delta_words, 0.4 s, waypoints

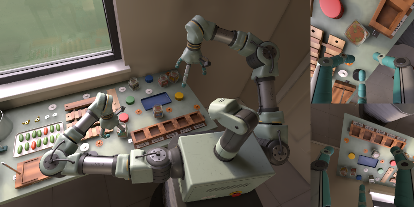R 170 588 690, 0 100 0, -99 0 -14, 142, tips 0 -82 147, 71 41 147, -71 41 147. L -215 820 497, 0 100 0, 98 0 -22, 46, tips 0 37 144, 24 -14 139, -25 -14 139. Base. Camera 929, 1 76 65, 100 -1 0

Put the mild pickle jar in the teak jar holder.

R right 0 L right 17 up 17 away 31 cw 5 tipleft 1 open 17t500503497i510494502m490494502
